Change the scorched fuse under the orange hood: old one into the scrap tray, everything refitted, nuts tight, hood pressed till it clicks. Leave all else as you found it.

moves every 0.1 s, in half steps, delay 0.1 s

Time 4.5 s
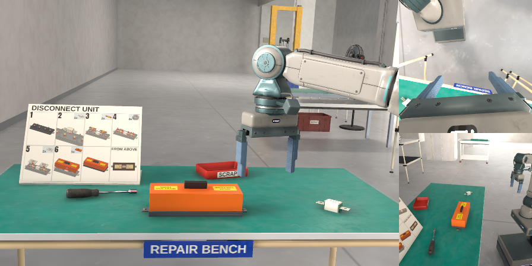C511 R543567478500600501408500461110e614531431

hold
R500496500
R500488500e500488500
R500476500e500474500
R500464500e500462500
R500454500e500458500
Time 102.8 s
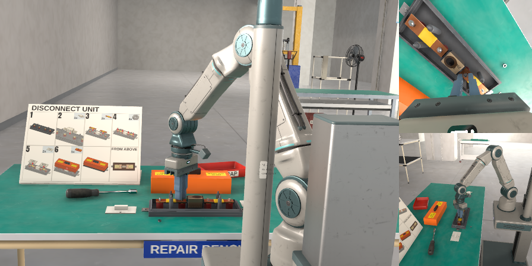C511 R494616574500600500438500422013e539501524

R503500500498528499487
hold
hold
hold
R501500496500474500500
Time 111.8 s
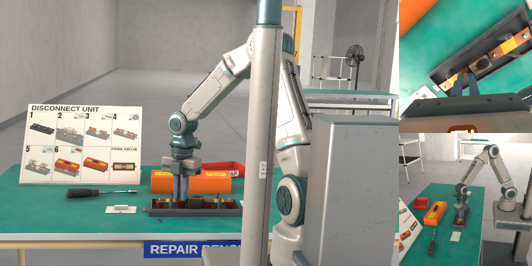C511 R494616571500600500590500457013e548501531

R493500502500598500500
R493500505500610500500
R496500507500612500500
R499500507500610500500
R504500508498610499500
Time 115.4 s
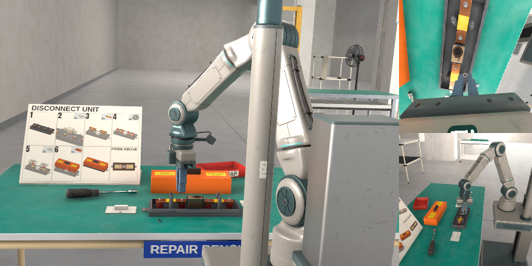C511 R494607563500600501531501405009e548495518

R505550444498538499500
R502568476498518499500
R500568494
R501552498
R501530498502500501500
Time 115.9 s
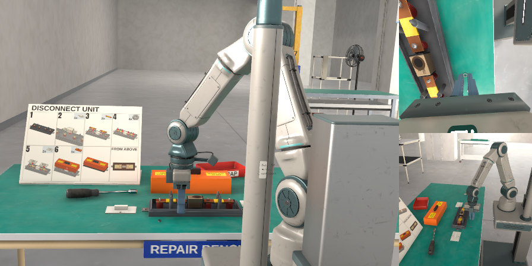C511 R495620551501600500503500400009e544496518

R502518501
R500510500
R500506500
R500502500
hold
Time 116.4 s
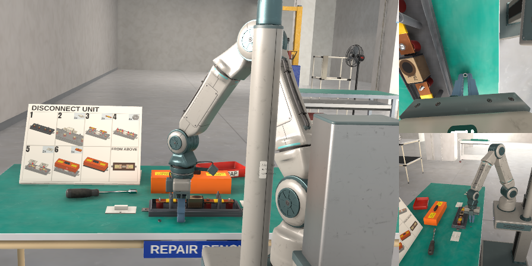C511 R496625551501600500503500400009e541498520

hold
R500500500500500500510
R500500500500500500507
hold
hold
R500494500
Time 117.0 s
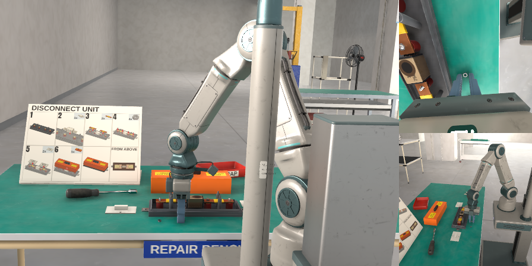C511 R495625551500600500503500400016e541498520

R500486500
R500470500
R500454500
R506436508500504500500
R520424522500512500500
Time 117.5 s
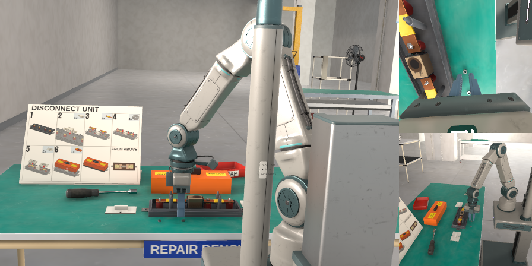C511 R495619551500600500503500400016e544496517

R538436542500524500500
R558468562500536500500
R569494574500542500500
R570504575498542499500
R559504563500536500500
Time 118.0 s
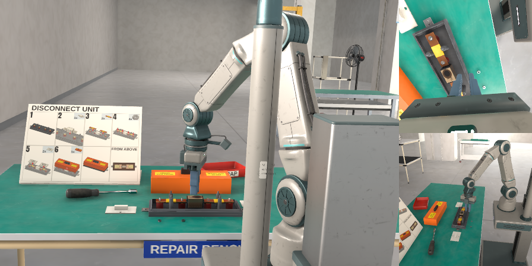C511 R506607563500600501479501402016e552493513

R544504550500528500500
R528504532500518500500
R512508513
R503510503501502498500
hold
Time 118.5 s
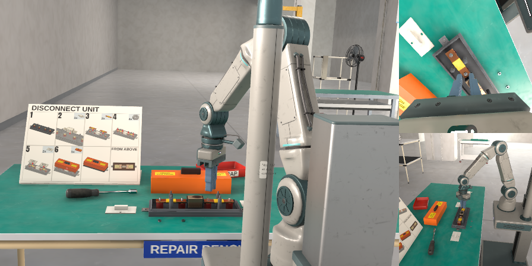C511 R517608574500600500458500409016e554494517

R500504500
hold
hold
hold
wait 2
R501510498
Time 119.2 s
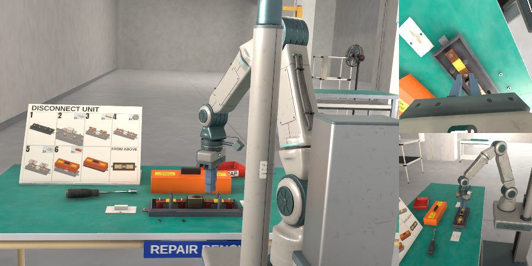C511 R517610574501600500458501409016e553494518

R501522498499500502500
R501528498
R500526500
R500518500e488506505
R500510500e490504502
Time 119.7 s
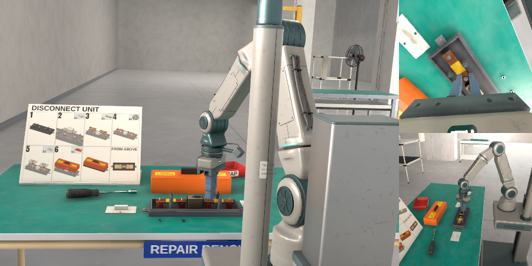C511 R517615574500600500458500409016e552496521

R498506499
R500504500500500500484
hold
hold
hold
R500500500500492500500
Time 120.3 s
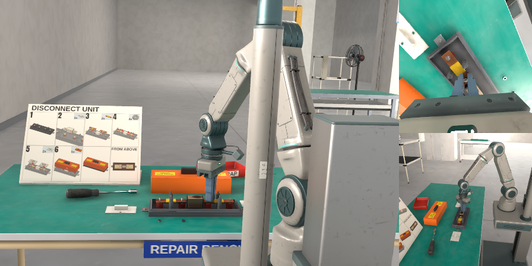C511 R517616574500600500458500409009e551496521

R500500503500456500500
R502500504502416501500
R500500506502396501500
R499500504500392500500
R499500504500392500500
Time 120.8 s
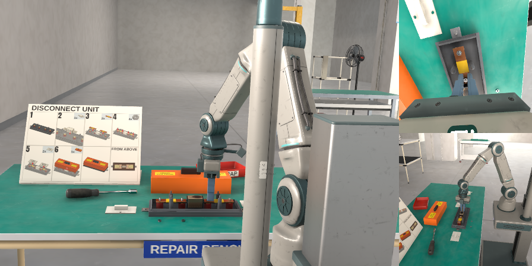C511 R517616575500600500507500400009e553497523

R497500503500392500500
R496500502500392500500
R496498502499398502500
R497500500499434502500
hold
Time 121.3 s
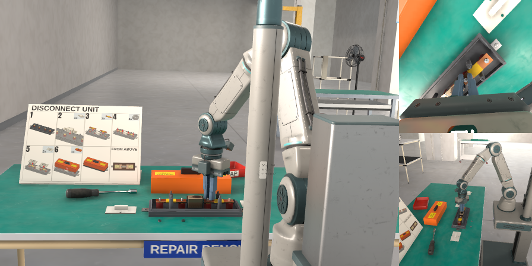C511 R516616576500600500586500448009e558498527

hold
R500500497500500500500
R500500497500500500510
R500500497500500500504
hold
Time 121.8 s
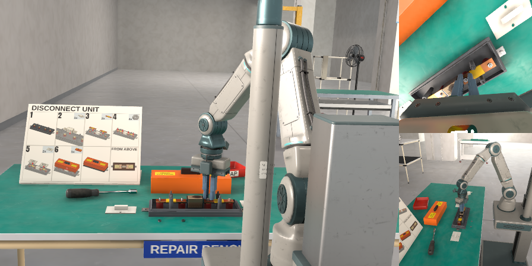C511 R516616576500600500591500459018e558498528

R498498499
R501498498500508500500
R506500500500546500500
R507500501498586499500
R508500499498606499500
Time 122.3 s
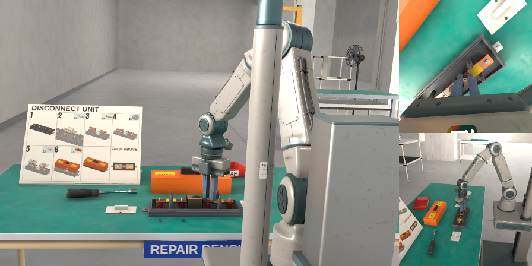C511 R516616576500600500580500440013e558498527

R507500495500610500500
R504500493500612500500
R499500492500612500500
R498500493498610499500
R495500493498610499500
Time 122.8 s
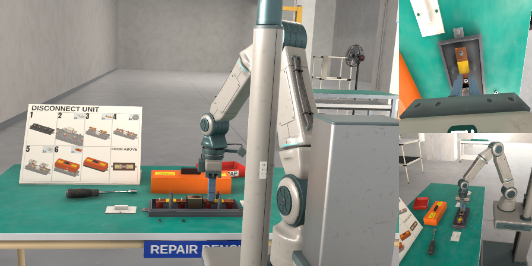C511 R517616574500600500493500400013e553496523

R494500495500610500500
R497500495500606500500
R498500496500576500500
R498500499500542500487
R500500500500518500500
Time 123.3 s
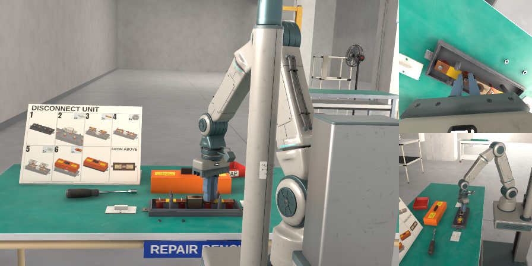C511 R516616573500600500421500438013e549496520

hold
hold
R502500501500492500500
R503500503500452500500
R505498504500410500500
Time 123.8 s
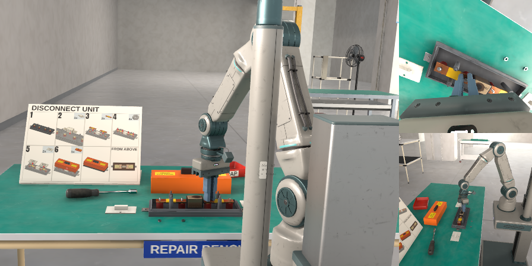C511 R516616573500600500421500438009e549496520

R503498505500390500500
R503498505500386500500
R502498507500384500500
R500498506502384501500
R498498506502384501500e512502510
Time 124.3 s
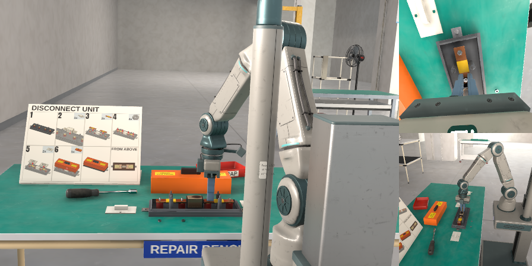C511 R517616575500600500510500400009e553497523

R498498506502384501500
R496498505500384500500
R496498505500392500500
R497498500500430500500
R500498500
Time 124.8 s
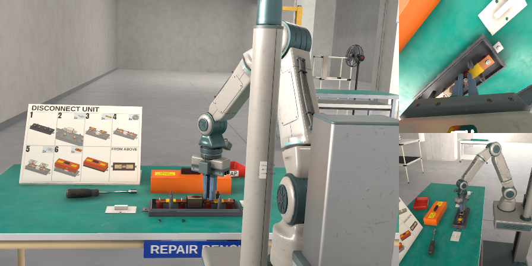C511 R516616576500600500589499454009e557498527

hold
hold
R501498498500500500510
R501498498500500500504
R501500498500524500500
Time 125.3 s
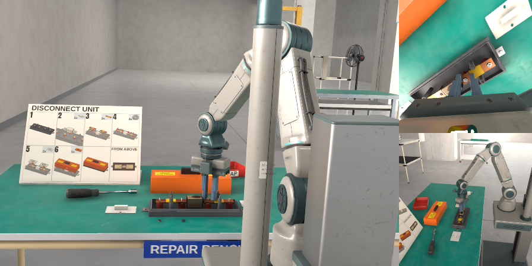C511 R516616576501600500591499459019e558498528

R503500500500568500500
R506500500500598500500
R508500496500610500500
R506500492500610500500
R502500491500610500500
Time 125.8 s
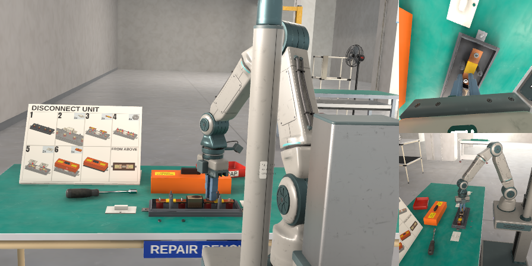C511 R517616575500600500542500409013e555497525

R496500492500610500500
R495500493498612499500
R495500493498612499500
R497500495500610500500
R497500495500592500500
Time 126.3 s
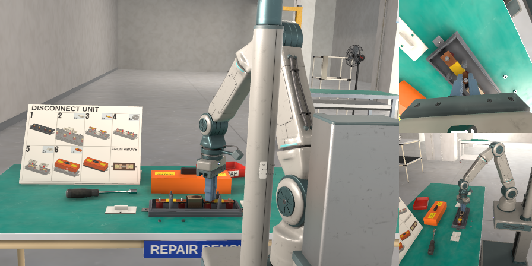C511 R516616573500600500446500416013e551496521

R498498496500558500500
R498498499500528500487
R500500500500510500500
hold
hold
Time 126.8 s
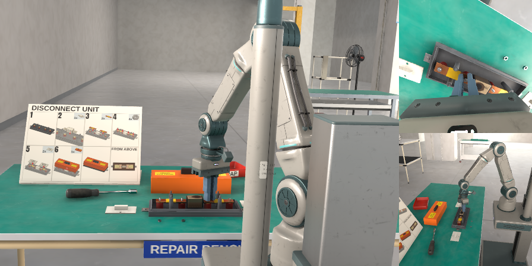C511 R516616573500600500418500442009e549496520

R502500501500474500500
R503500503500430500500
R503500505500398500500
R503500505500386500500
R502500507500384500500
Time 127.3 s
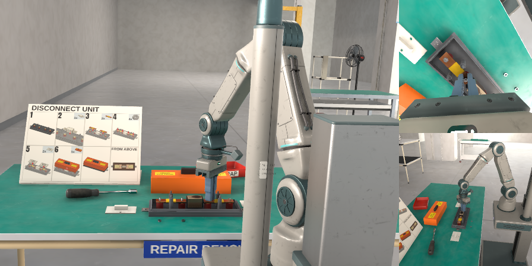C511 R517616574500600500458500409009e551496521

R499500507502384501500
R499500507502384501500
R498500506500384500500
R496500505500384500500
R495500503500384500500
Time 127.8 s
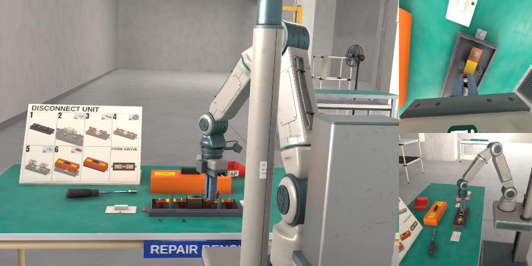C511 R517616575501600500558500419009e556497525

R496500502500410503500
R497500500499454502500e503502503
hold
hold
hold
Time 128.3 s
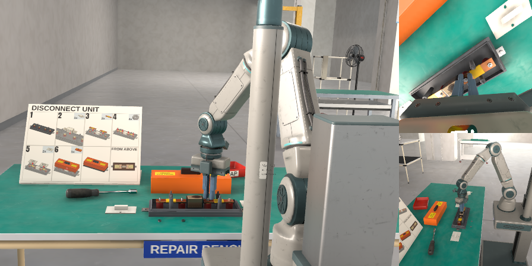C511 R516616576500600500591500459009e558498528

R501500498500500500510
R501500498500500500504
hold
hold
R502500501500526500500
R507500501500568500500
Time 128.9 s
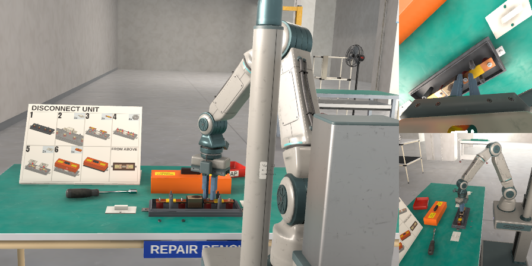C511 R516616576500600500591500459013e558498527

R507500498500598500500
R507500495500610500500
R504500493500610500500
R502500491498610499500
R499500492498610499500
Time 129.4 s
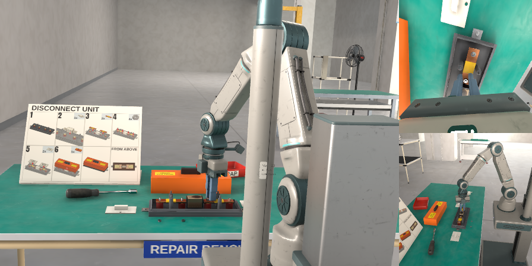C511 R517616575500600500533500406013e554497524

R495500493500612500500
R495500493500612500500
R497500495498610499500
R498500496498592499500
R497498497500560500500
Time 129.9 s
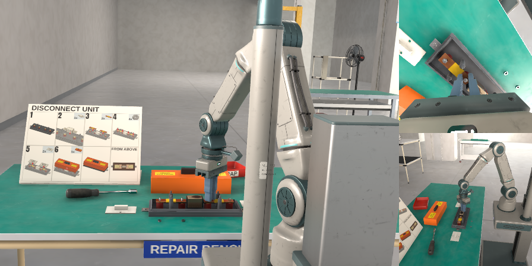C511 R516616573500600500438500422013e550496520

R498498499500528500487
R500500500500510500500
hold
hold
R502500501500474500500
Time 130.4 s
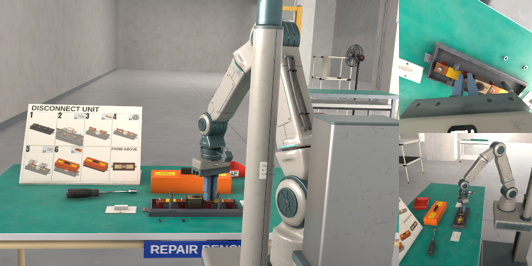C511 R516616573500600500418500443009e549496519

R503500503500430500500
R503500505500396500500
R503500505500386500500
R502500507502384501500
R500500506502384501500
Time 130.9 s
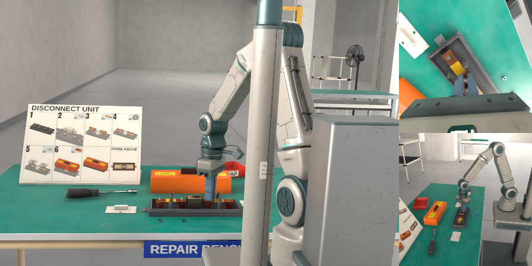C511 R517616574500600500468500405009e551496522

R499500507500384500500
R498500506500384500500
R496500505502384501500
R496500505502384501500
R496500502500410500500
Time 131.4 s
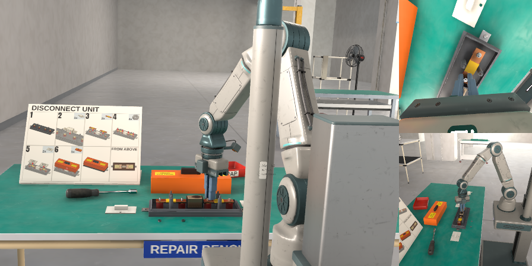C511 R516616576500600500567500425009e556497526

R499500502500454500500
R500500500
hold
hold
R500500500500500500510
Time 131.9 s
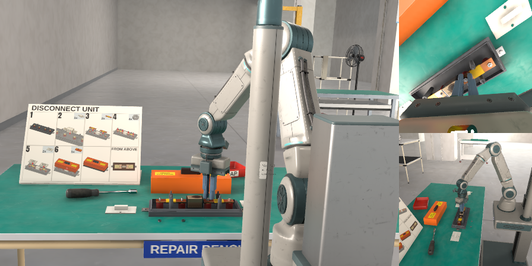C511 R516616576500600500591500459009e558498528

R500500500500500500504
R501500498500524500500
R506500500500568500500
R508500499500600500500
R508500496500610500500
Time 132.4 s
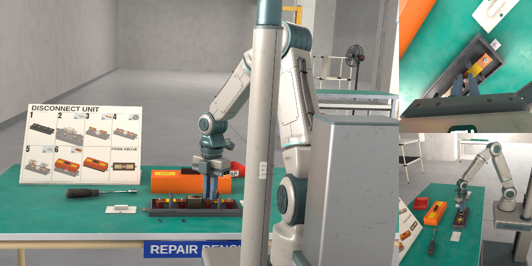C511 R517616576500600500574500433013e557498527

R504500493500610500500
R501500490500610500500
R498500490500610500500
R497500495498612499500
R497500495498612499500
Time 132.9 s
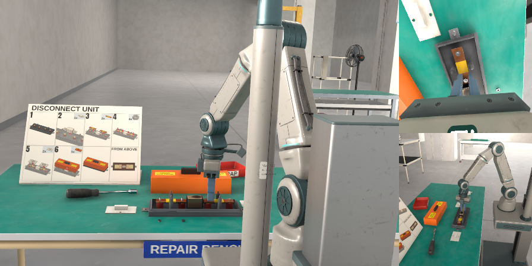C511 R517616574500600500483500401013e553496522

R495500493500610500500
R497500495500592500500
R497498497500558500500
R500500500500528500487
R500500500500510500500
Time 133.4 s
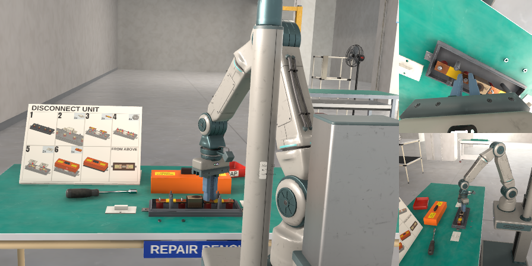C511 R516616573500600500420500440013e549496520

hold
hold
R502500501500474500500
R503500503500430500500
R505500504500398500500
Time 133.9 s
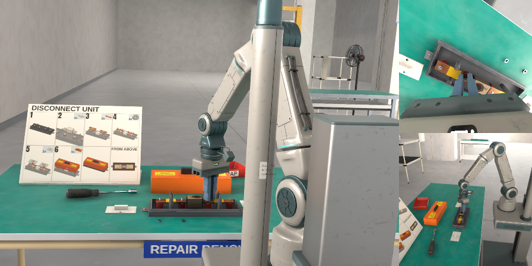C511 R516616573500600500427500432009e549496520

R503500505500386500500
R502500507500384500500
R502500507500384500500e512502513
R499500507500384500500
R498500506500384500500
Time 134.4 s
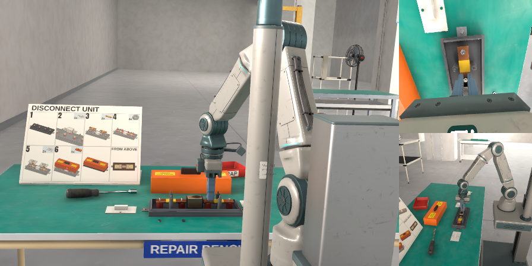C511 R517616575500600500520500402009e553497523

R498500506499384502500
R496500505500384503500
R497500503502410501500
R499500502502454501500
hold
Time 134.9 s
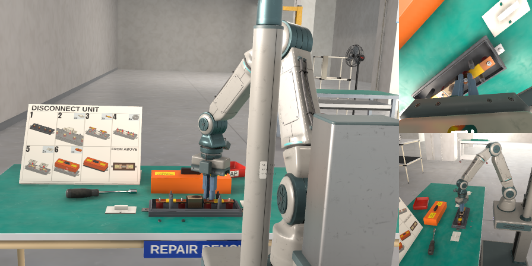C511 R516616576500600500590500457009e558498527

hold
hold
R500500500500500500510
R500500500500500500504
R500500500500524500500
R506500500498566499500
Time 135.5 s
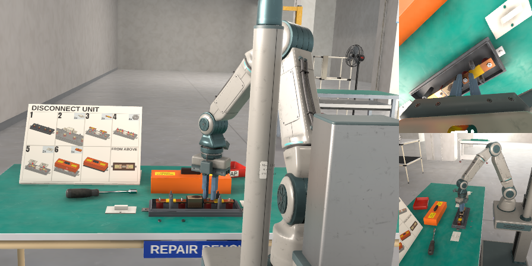C511 R516616576500600500591500458013e558498528

R510500498498598499500
R507500495500610500500
R504500493501612498500
R501498490498612499500
R498498493500610500500
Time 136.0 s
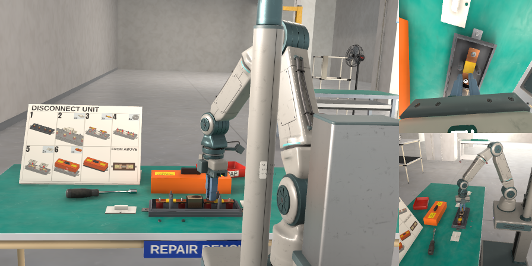C511 R517616575500600500533500406013e555497524

R497500495500610500500
R495500493500610500500
R495500493498612499500
R497500495498592499500
R500500497500558500500
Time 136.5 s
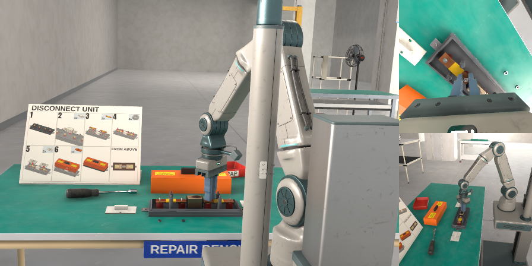C511 R516616573500600500438500422013e550496520

R500500500500528500487
R500500500500510500500
hold
hold
R502500501500474500500
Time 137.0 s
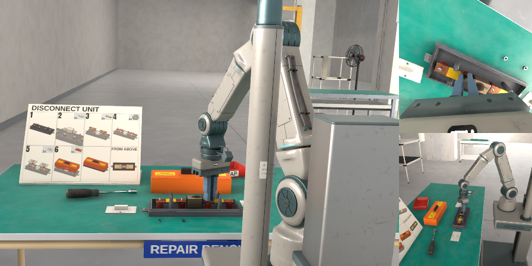C511 R516616573500600500418500442009e549496520

R503500503500430500500
R503500505500398500500
R502500507500386500500
R502500507500384500500
R499500507502384501500
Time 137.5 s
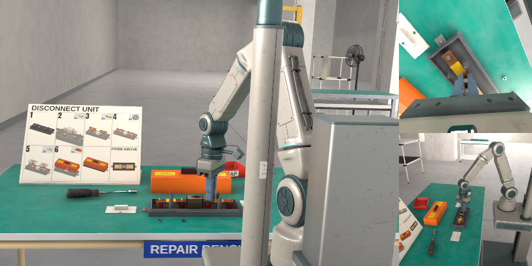C511 R517616574500600500469500405009e552496522

R498500506500386503500
R498500506499384502500e512504513
R496500505500384500500
R495500503502384501500
R496500502502410501500
